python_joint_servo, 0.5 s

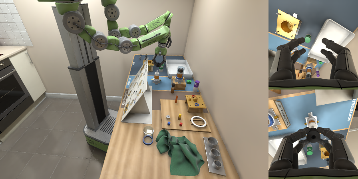R joints -44 45 16 45 128 142 -21, 481 211 174, -9 0 -100, -98 -19 9, 16, tips 19 -16 146, 18 17 146, -18 18 146, -18 -17 146. L joints 37 1 82 32 115 154 -59, 457 477 234, 0 0 -100, 73 68 0, 45, tips 18 31 146, 18 -30 146, -18 -31 147, -18 32 146. Torso joints 778. Base. Camera 741 -830 683, -34 73 -59, 91 41 -2
right.servo_j([-0.769, 0.780, 0.284, 0.794, 2.242, 2.479, -0.372])
right.gripper.move(0.016)
right.move_thumb(0.019, -0.016, 0.146)
right.move_index(0.018, 0.017, 0.146)
right.move_middle(-0.018, 0.018, 0.146)
right.move_ring(-0.018, -0.017, 0.146)
left.servo_j([0.642, 0.022, 1.428, 0.556, 2.012, 2.681, -1.025])
left.gripper.move(0.045)
left.move_thumb(0.018, 0.031, 0.146)
left.move_index(0.018, -0.030, 0.146)
left.move_middle(-0.018, -0.031, 0.147)
left.move_ring(-0.018, 0.032, 0.146)
torso.move(0.778)
base.move(0.000, 0.000, 0.000)

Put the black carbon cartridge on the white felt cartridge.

right.servo_j([-0.783, 0.770, 0.208, 0.824, 2.322, 2.350, -0.271])
right.gripper.move(0.002)
right.move_thumb(0.019, -0.006, 0.142)
right.move_index(0.018, 0.002, 0.140)
right.move_middle(-0.018, 0.003, 0.140)
right.move_ring(-0.018, -0.002, 0.140)
left.gripper.move(0.046)
left.move_index(0.018, -0.031, 0.146)
left.move_ring(-0.018, 0.031, 0.146)
